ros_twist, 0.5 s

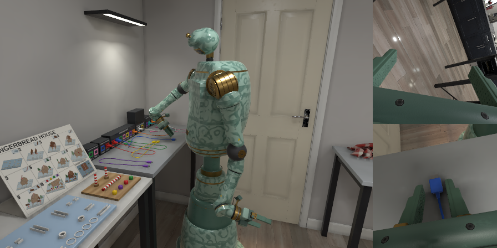R 172 -482 906, -59 27 -76, 42 91 0, 32. L -166 320 691, -90 31 -32, -2 69 72, 110. Base. Camera 375 1180 1437, -18 -95 -26, -98 19 1

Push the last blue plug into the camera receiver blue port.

right_twist: {linear: {x: -0.019, y: 0.005, z: -0.057}, angular: {x: 0.00, y: 0.00, z: 0.01}}
right_gripper: {position: 0.032}
left_twist: {linear: {x: 0.000, y: 0.000, z: 0.000}, angular: {x: 0.00, y: 0.00, z: 0.00}}
left_gripper: {position: 0.110}
cmd_vel: {linear: {x: 0.000, y: 0.000}, angular: {z: 0.000}}
